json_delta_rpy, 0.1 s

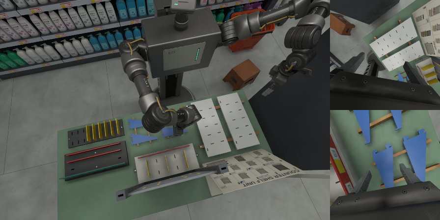R 411 -119 37, -6 -34 -94, -98 17 0, 80. L 381 380 378, 0 0 -100, 71 -70 0, 110. Base. Camera 667 -220 1109, -35 8 -93, 23 97 -1

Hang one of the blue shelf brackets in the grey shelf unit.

{"right": {"position": {"x": 0.7, "y": -0.3, "z": -8.3}}}
